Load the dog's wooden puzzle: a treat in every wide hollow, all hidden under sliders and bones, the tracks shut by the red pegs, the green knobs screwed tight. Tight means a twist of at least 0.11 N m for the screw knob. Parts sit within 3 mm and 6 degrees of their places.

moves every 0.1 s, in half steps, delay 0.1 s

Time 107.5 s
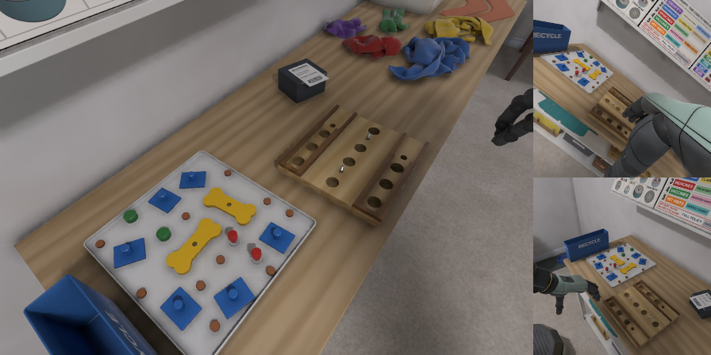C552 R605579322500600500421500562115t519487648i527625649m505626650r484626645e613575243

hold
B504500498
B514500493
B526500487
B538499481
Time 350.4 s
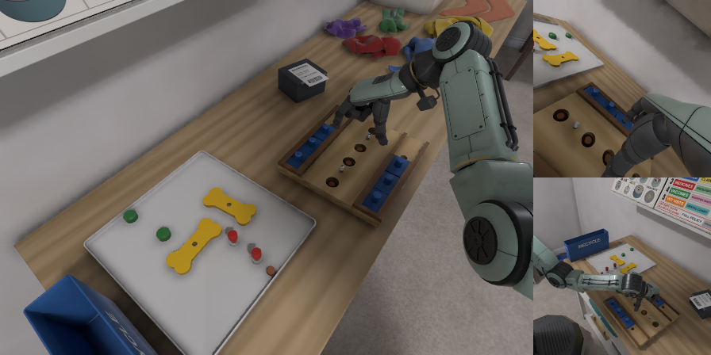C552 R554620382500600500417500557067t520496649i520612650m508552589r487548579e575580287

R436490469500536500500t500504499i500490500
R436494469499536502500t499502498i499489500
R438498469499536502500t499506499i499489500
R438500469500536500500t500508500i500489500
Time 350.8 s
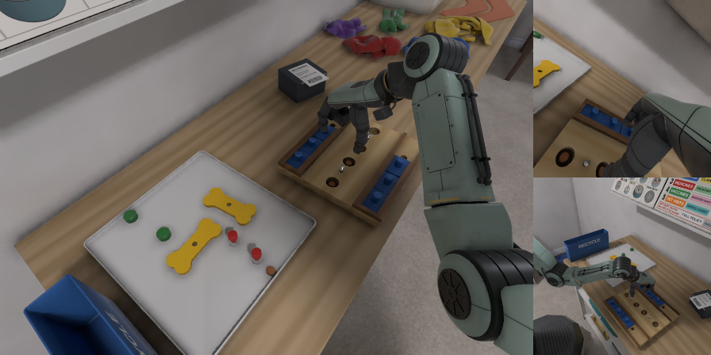C552 R540617375499600500436499577054t519503649i520600650m508552589r487548579e566590276

R436500469500536500500t500510500i500489500
R438498469500536500500t500511500i500489500
R438500469500536500500t500510500i501488500
R438500469500536500500t500510500i500494500
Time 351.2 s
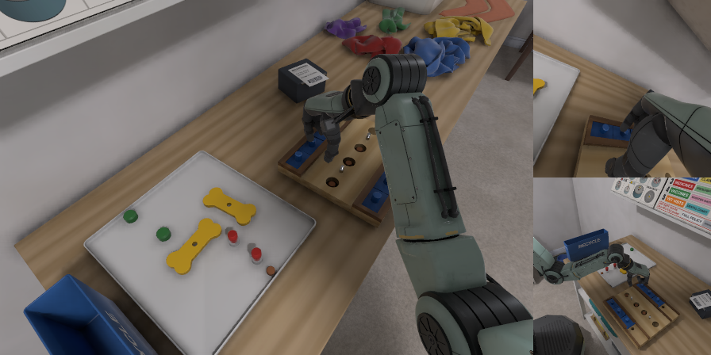C552 R526617369499600500460500592035t519515649i519586650m508552589r487548579e559596267

R438500469500536500500t500510500i500495500
R438500469500536500500t500511500i500498500
R438500469500534500500t500507500
R438500469498534499500t501502499i501495499m500500499r500500499
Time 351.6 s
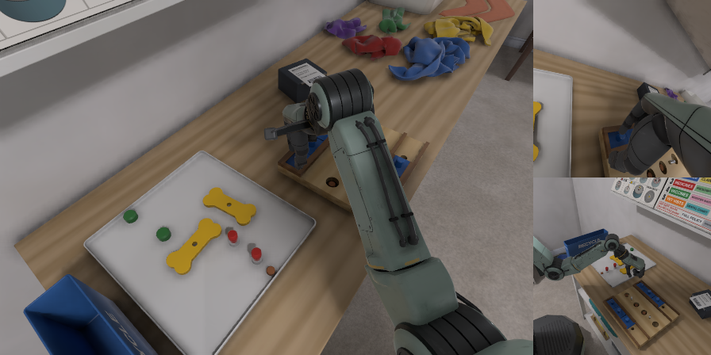C552 R512617362499600501487499599020t519527649i520580650m508552589r487548579e551598261

R438500469498536499500t500501500i500499500m500501500r500500501
R436500469500536500500t500504500
R437500471500536500500t500504500i500498500r500500499
R437502471500536500500t500501500i500501500m500500501r499500500
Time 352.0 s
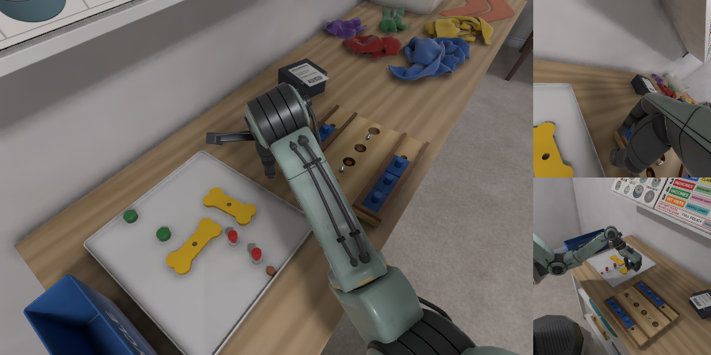C552 R499617355499600501514500599016t519530649i520579650m508553589r487548580e542597258

R438504469498536499500t500501500i500500499r500500499
R438506469498536499500t500501500i500502500r500500501
R438510469501534498500
R440518470501528498500
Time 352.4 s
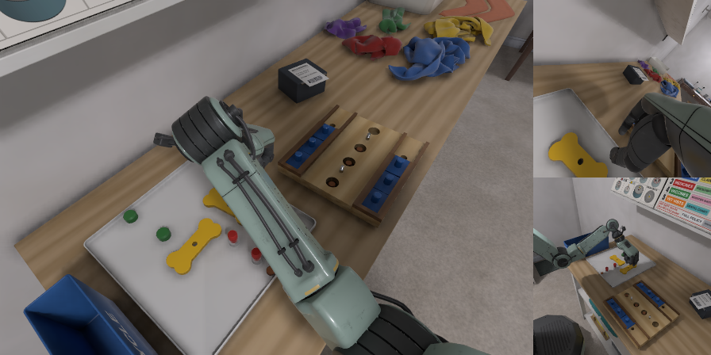C552 R485619349499600500541500591015t520532649i521579650m508553590r486548579e531593259

R445522473498520499500
R463524482498510501500
R482520491
R495512497500500500500
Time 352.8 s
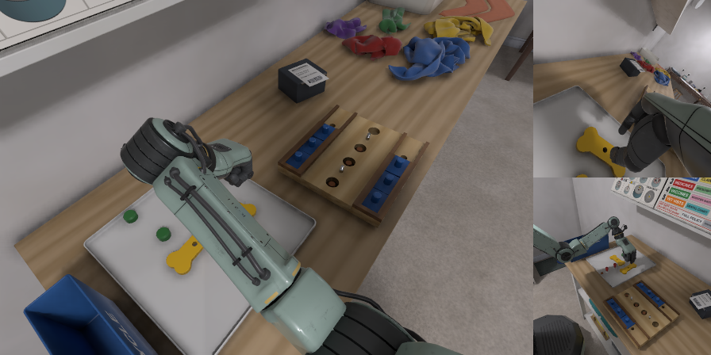C552 R475623344500600500552500585015t520532649i521580650m508553590r486548580e523589258

R498502499
hold
hold
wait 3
R501512498
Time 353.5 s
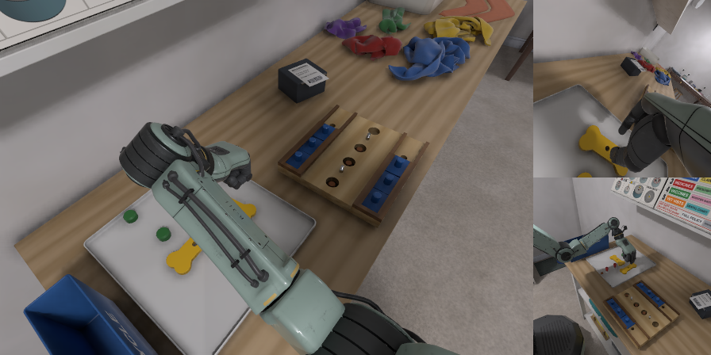C552 R475624343500600500552500585015t520532649i521580650m508553590r486548580e523589258

R501524498
R502536499
R502544501
R500540500
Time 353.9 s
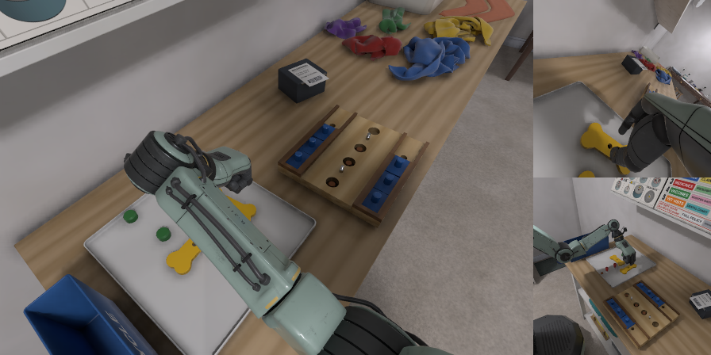C552 R475629343500600500552500585015t520532649i521580650m508553590r486548580e524590257

R500530500
R500520500
R500512500
R500506500
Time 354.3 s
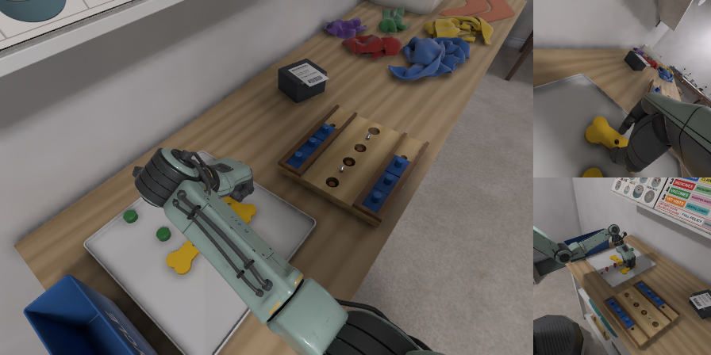C552 R475636343500600500552500585015t520532649i521580650m508553590r486548580e524591256

Ri499500500
hold
hold
R494504507
R486504515
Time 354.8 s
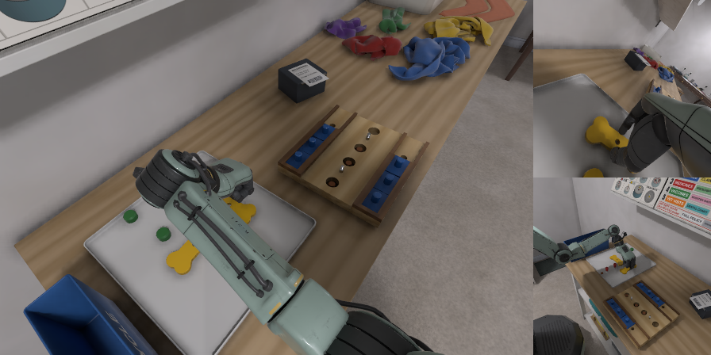C552 R475636343500600500552500585015t519532649i520580650m508553590r486548580e525591256

R476504529
R469504537
R473504532t501501500
R482504520
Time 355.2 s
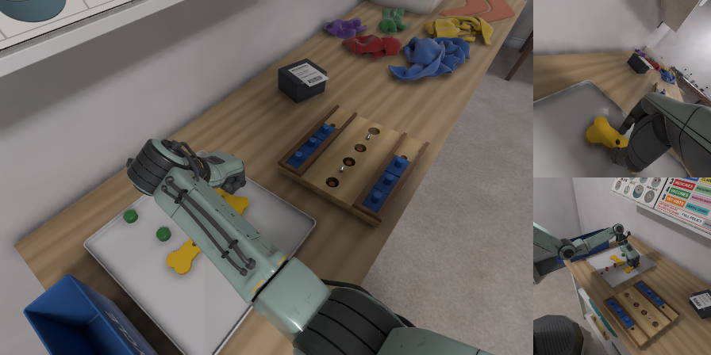C552 R469636350500600500552500585015t519532649i520580650m508553590r486548580e520586261

R491502510
hold
R500504500
hold
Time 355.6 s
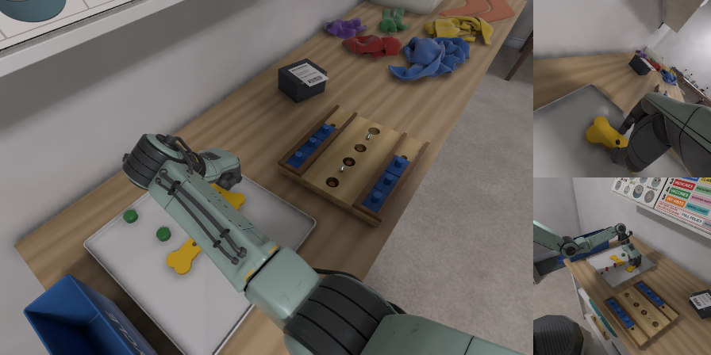C552 R468636352500600500552500585015t519532649i520580650m508553590r486548580e517583264

R500500500t501500500i499502500
R500488500t501495500i499506500
R500470500t501491500i499510500
R499444496t500492500i499507500
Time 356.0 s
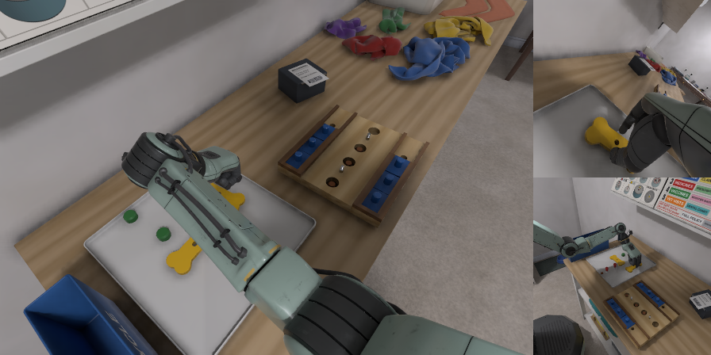C552 R468634352500600500552500585019t520530649i520583650m508553590r486548580e518583264

R497432487t500496500i500503500
R494442482500488500500
R494462478500474500500i500499500
R494478476498468499500
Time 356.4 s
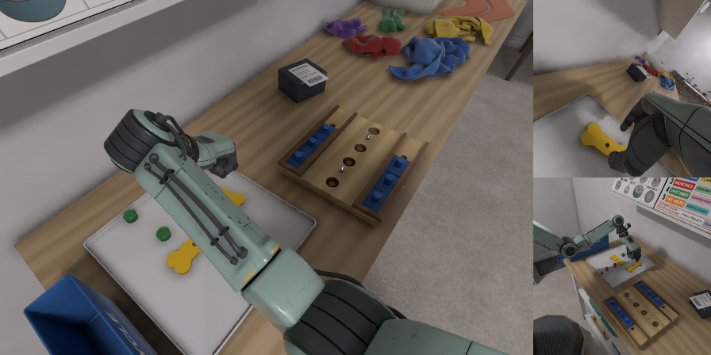C552 R467622349499600501547500588027t520524649i520588650m508553590r486548580e517584263

R494484478498466499500
R494488478500464500500
R494490476500462500500
R494494476500464500500
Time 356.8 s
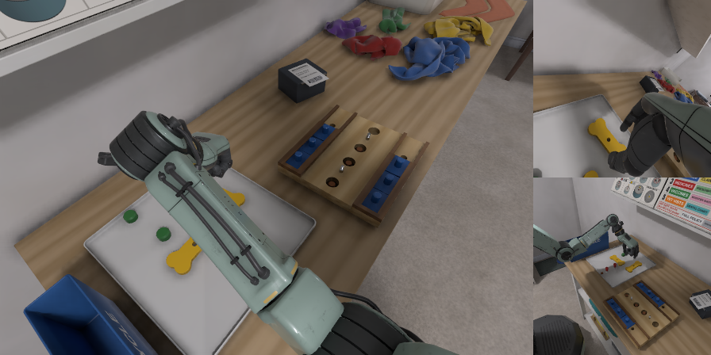C552 R465619344500600500521500598027t520524649i520588650m508553590r486548580e522589258

R492496475500464500500
R492498475500464500500
R492498475499464502500
R495498474498464501500
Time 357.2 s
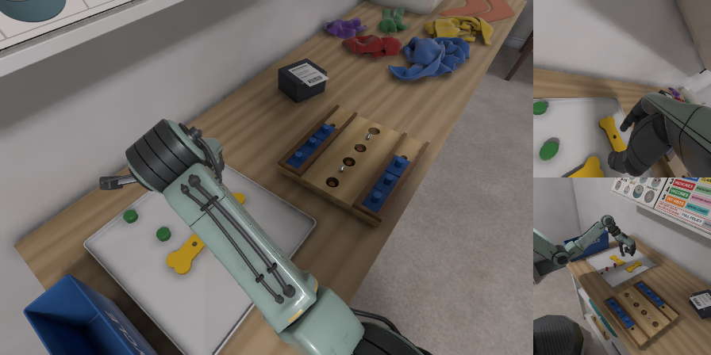C552 R464617338500600501494499600027t520524649i520588650m508553590r486548580e527593254

R493500473500464500500
R493502473500464500500
R492502475499464502500
R494502476499464502500
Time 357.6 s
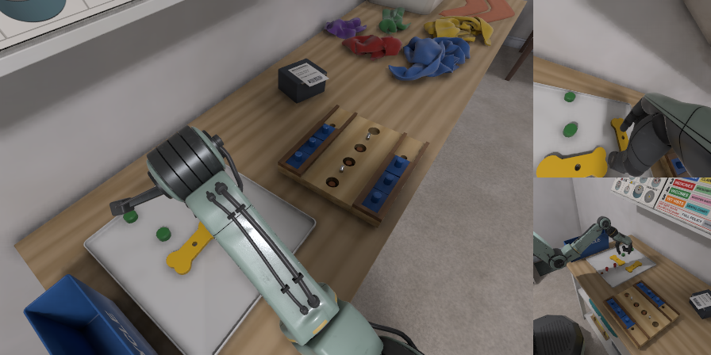C552 R462617332500600501466499594027t520524649i520588650m508553590r486548580e531597251

R495504474498464499500
R492504475498464499500
R492506475500466500500
R492508475499466502500
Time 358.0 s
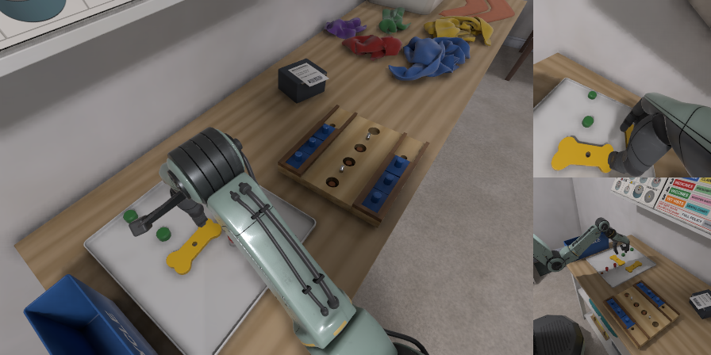C552 R460618327500600500442500581027t520524649i520588650m508553590r486548580e535599249

R494510476499464502500
R494514476500464500500
R494518476498466499500
R494520482498480499500
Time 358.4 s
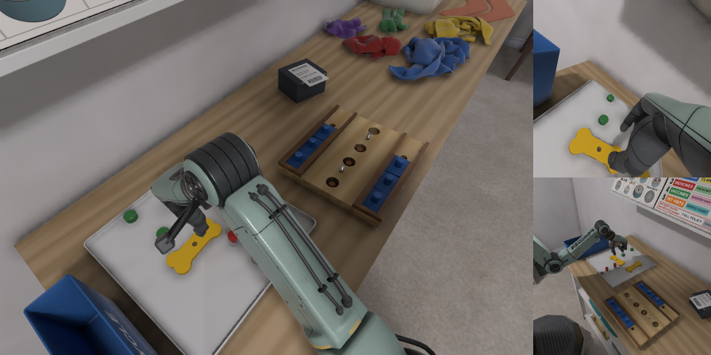C552 R459621321500600501422500563027t520524649i520588650m508553590r486548580e538600248

R497520489499492502500
R498512493
hold
R500500500
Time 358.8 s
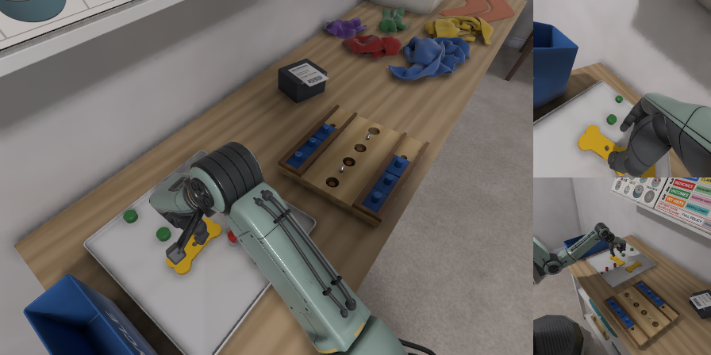C552 R458624319499600500418499557027t520524649i520588650m508553590r486548580e539601247

hold
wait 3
R500512500501500498500t499504500i500495500
R500524500t499505500i500494500
R500536500t500505500i501494500
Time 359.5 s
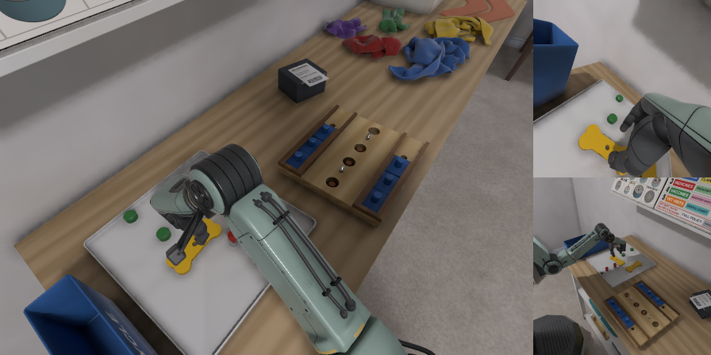C552 R458626319500600500418500557024t520526649i520586650m508552590r486548580e539601247

R500544500498500499500t500504500i500495500
R500540500t500501500i500498500
R500530500t500503499i500495499m500500498r500500498
R500520500t500501500i500499500m499500500r501500500
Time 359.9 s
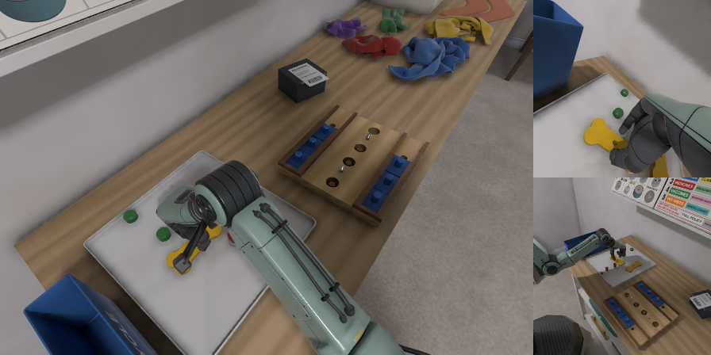C552 R458634319500600499418501557017t519530649i520581650m508552590r486548580e541602245

R500512500t500501500i500498500m499500500r501500500
Rt500502500i500497500m500500499r500500499
Rm501500497r499500497
Rm501500496r499500496
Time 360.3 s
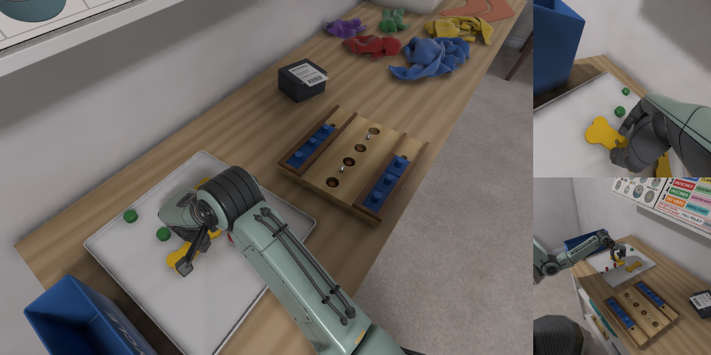C552 R458636319500600500418500557014t520532648i520578650m508552588r487549579e541602245

Rt500502500m500500497
R502506499
R507506496t500501500
R510506492m500500501r500500501
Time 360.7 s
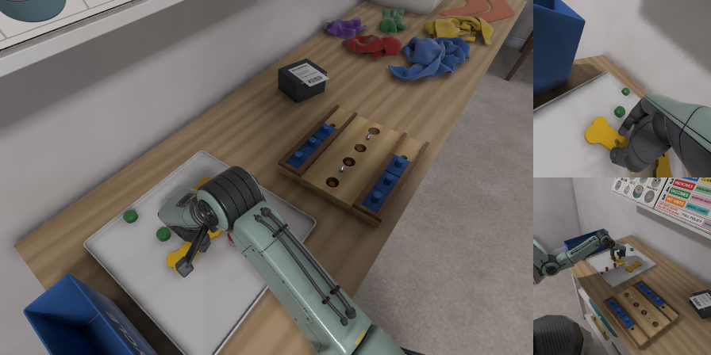C552 R458636319500600500418500557014t520532649i520578650m508552585r486548575e541602245

R513506489i500499500
R513506489m500500502r500500502
hold
hold
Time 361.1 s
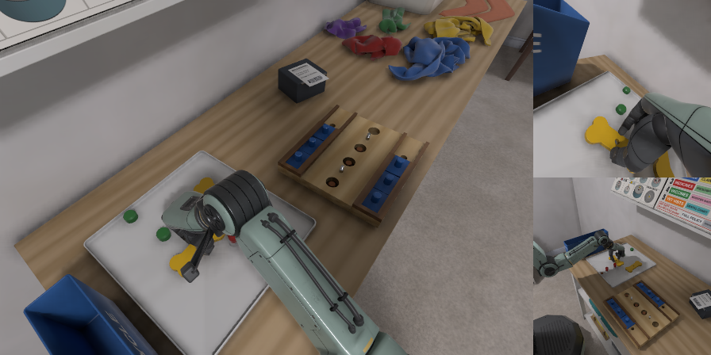C552 R460636317500600500418500557014t520532649i520578650m508552586r486548577e543603243

Rm500500501r500500501
hold
R502502499m500500501
R502490499t500498500i500501500m500500501r500500501
R500478500t500495500i500506500m500500502
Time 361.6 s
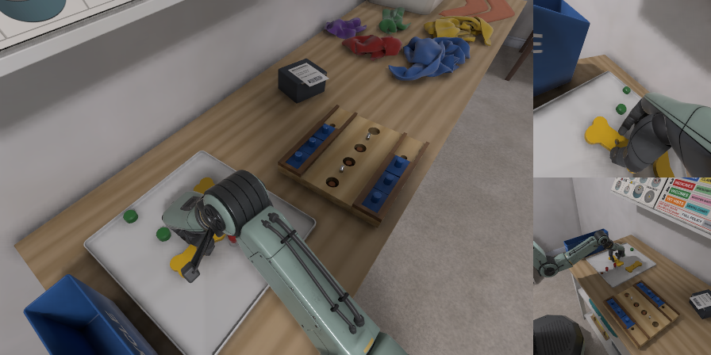C552 R460636317500600500418500557014t520532649i520578650m508552587r486548578e543603243

R500468500t500493500i499509500r500500502
R500466500t500494500i499508500
R500478500
hold
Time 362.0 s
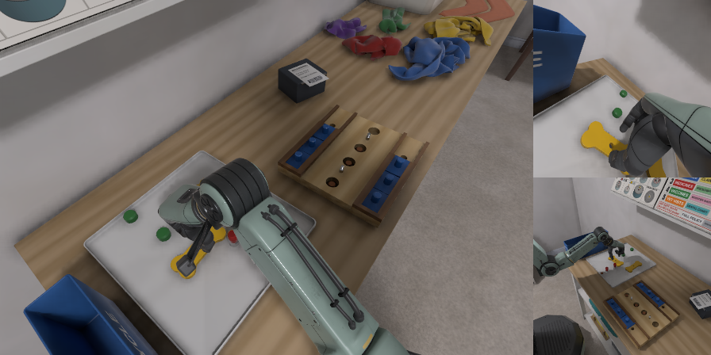C552 R460629317500600500418500557025t519525649i520586650m508552589r486548580e542602244

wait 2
Ri500501500
Rt500496501i499506501
Rt500485502i499518501
Rt501475501i500525500
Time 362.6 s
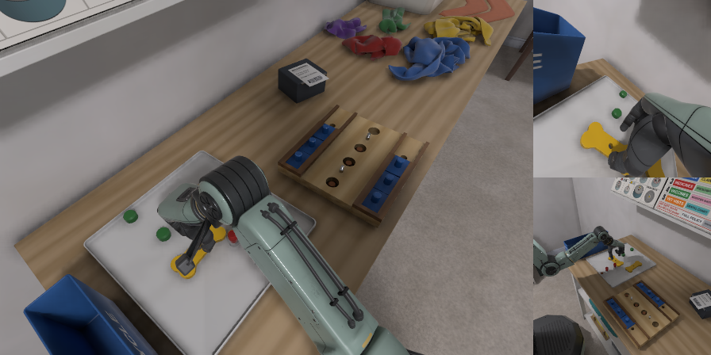C552 R460629317500600500418501557030t519523649i519591651m508552589r486548580e542602244

Rt501471499i501530497
Rt500476497
Ri500512497
Rt500493498i500504499
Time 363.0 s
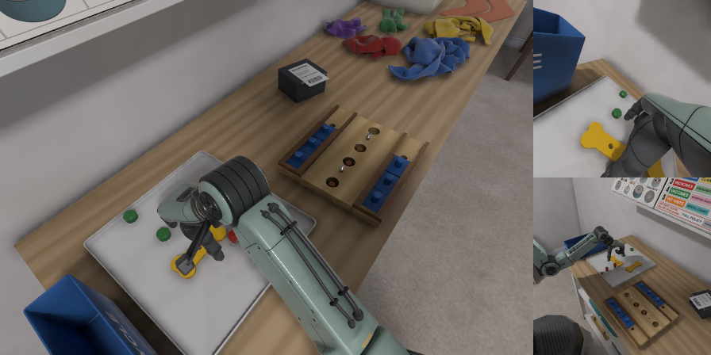C552 R460629317500600500418501557077t520491649i520623649m508552589r486548580e542602244

hold
Rt500499500
Rt500506501i500493502
Rt500510502i500489502
Rt500512501i500487501
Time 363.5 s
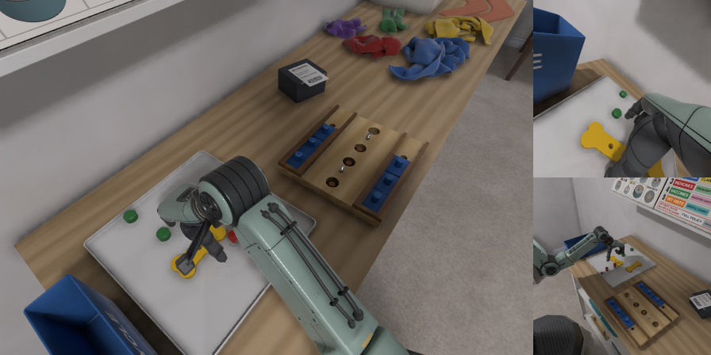C552 R460629317500600500418501557081t520488648i520624649m508552589r486548580e542602244

Rt500511500i500489500
Rt500510500i500490500
Rt500510500i500490499
Rt500509498i500489493
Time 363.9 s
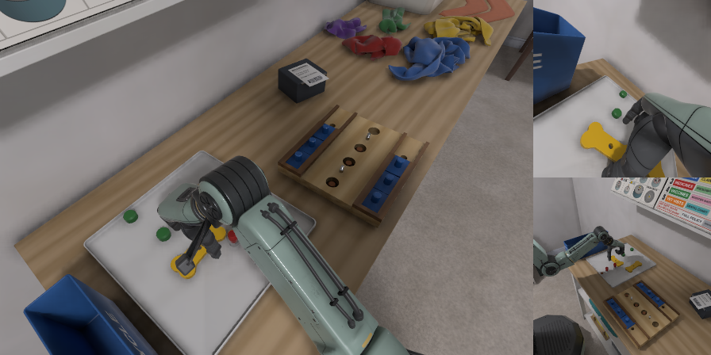C552 R460629317500600500418501557058t520503649i520608650m508552589r486548580e542602244

Rt500510492i501489487
Rt501511486i502490483
Rt502510482i501496491
Rt501505490i501497493
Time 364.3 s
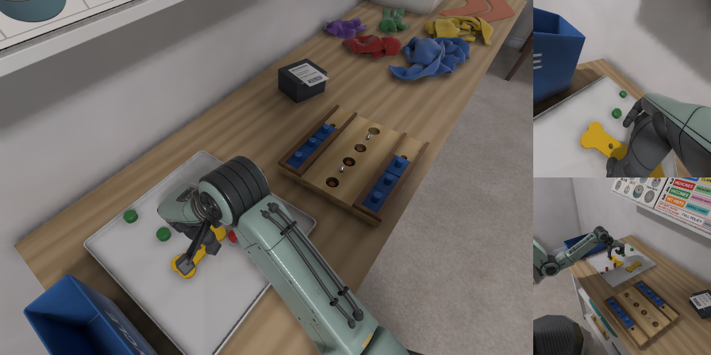C552 R460629317500600500418501557037t520516642i521593637m508552589r486548580e542602244

Rt501504493i501498497
Rt500505497i500498500m500500499r500500499
Rt499500500i500500499m500500501r501500500
Rt500499500i500501500
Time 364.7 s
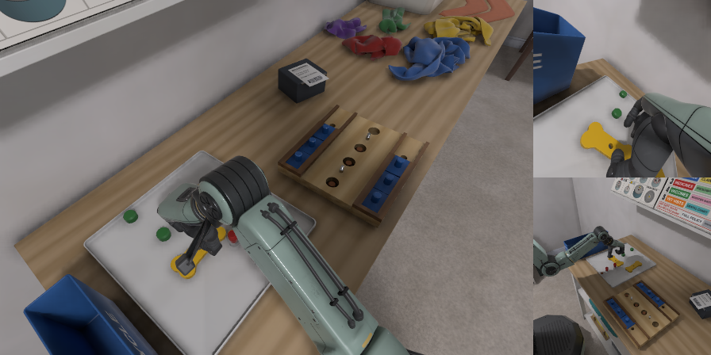C552 R460629317500600500418501557028t522524630i522589631m508552589r486548580e542602244

Rt500499502i500499498m500500499r500500499
Rt500499499i500500499m500501500r499500500
Rt500499500
Rt500502498i500498499m500500498r500500498
Rt500501499i500499500m500500501r501500500
Rt500502500i500498500m500499499r500500499
Rt501500500i500500501m500500501r500500501
Rr500500501
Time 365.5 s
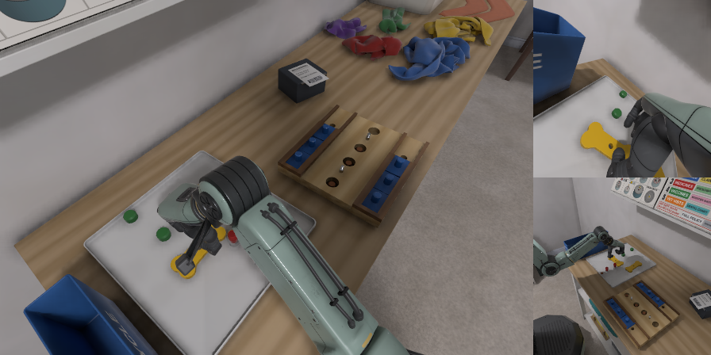C552 R460629317500600500418501557026t522524629i522588630m508552589r486548579e542602244

Rt500500499
R501510502m500500501
R503522503
R503536503
R501548502502500501500
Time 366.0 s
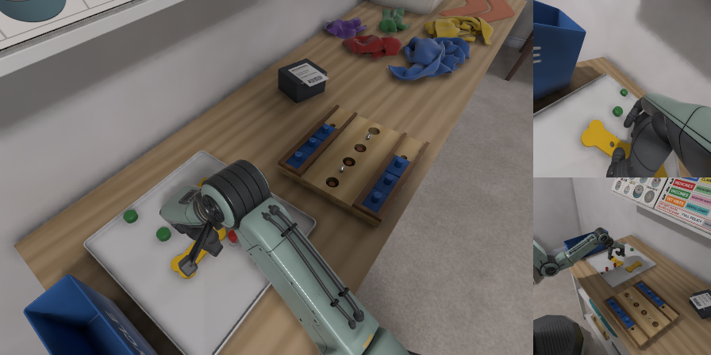C552 R461633317500600499418501557027t522524628i522588631m508552590r487548580e542602244

R502546501
R500538500
R500526500
R500516500
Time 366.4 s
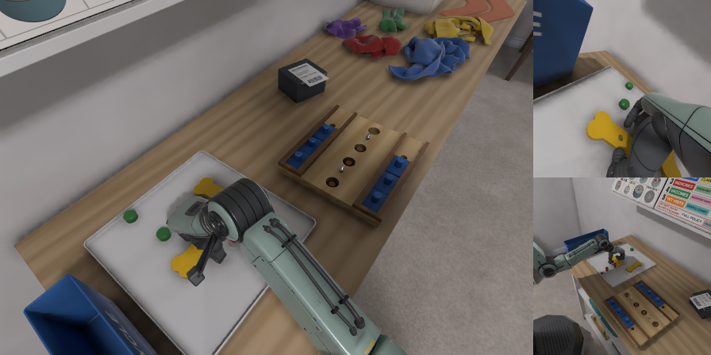C552 R461642318500600500418500557027t522524628i522588631m508552590r487548580e544603242

hold
Ri500501500
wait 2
Rt500502501i500498501
Rt500505501i500496501
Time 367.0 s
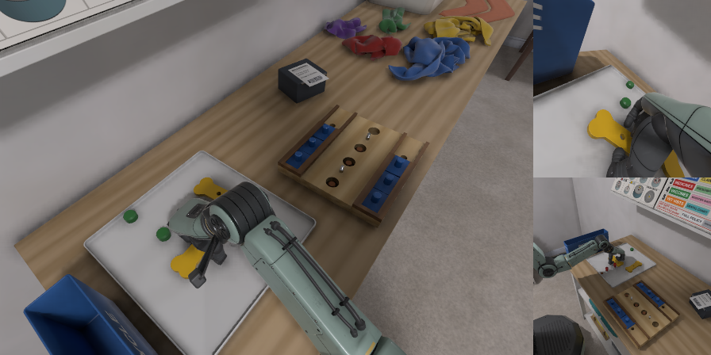C552 R461643318500600500418500557027t522524628i522588630m508552590r487548580e545604242

Rt500505500
Ri500495500
Rt500503499i500495500
Rt500497500i500500501
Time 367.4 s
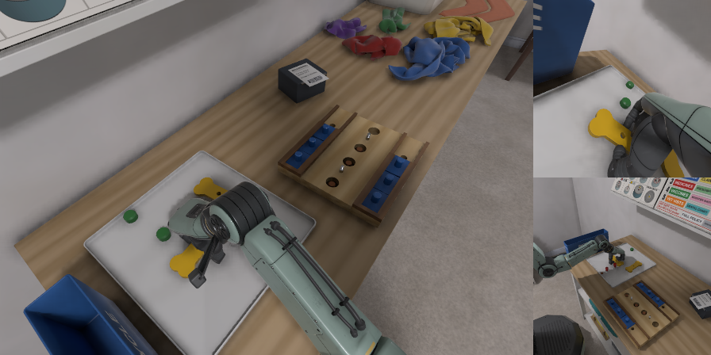C552 R461643318500600501418499557020t522529629i523584630m508552590r487548580e545604242

Rt500500499i500499500m500500499r500500499
Rt501503499i501497499m500500496r500500497
Rt501505498i501495498r500500496
Rt501504499m500500496
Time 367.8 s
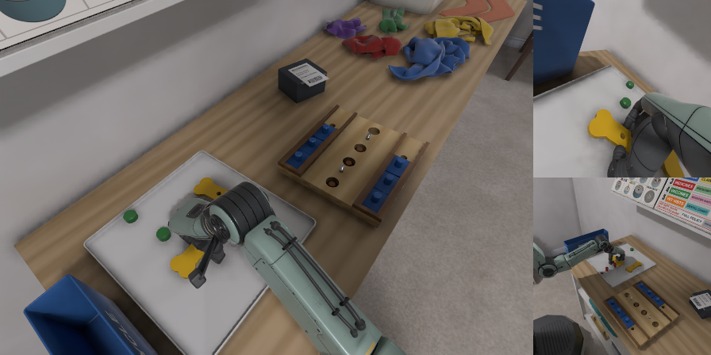C552 R461643318500600500418500557020t522529628i523583630m508553587r487548578e544604241

Rt500505499i500494499m500500496r500500497
Rm500500496r500500497
Rm500500496r500500497
Rm500500496r500500497
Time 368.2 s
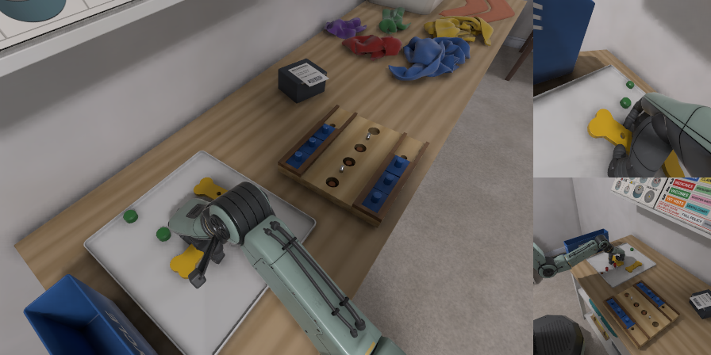C552 R461643318500600500418500557018t522530628i523582630m508553583r487548574e544604241

Rm500500496r500501497
hold
Rm500501497r500501497
hold
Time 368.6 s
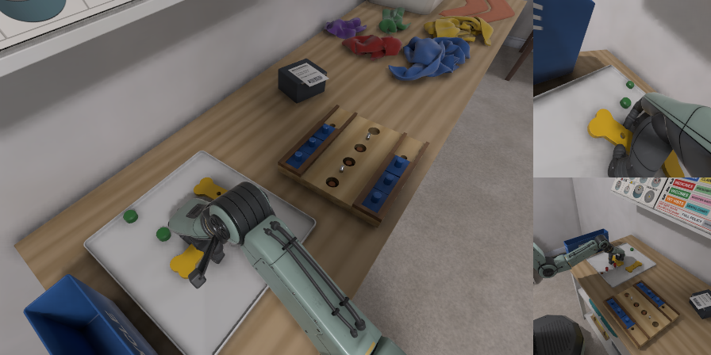C552 R461643318500600500418500557018t522530629i523582630m508553578r487549571e544604241

hold
R500500500m500501499r499502499
R500496500
R500488500
R500472500
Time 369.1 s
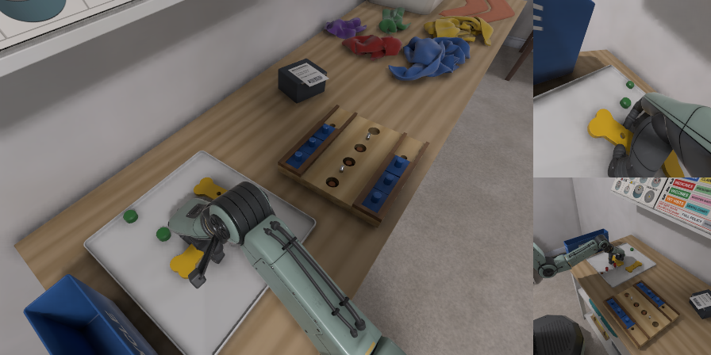C552 R461643318500600500418500557019t522530629i523582630m508554576r486551568e544604241

R505454503
R518430511
R538422522
R563436537
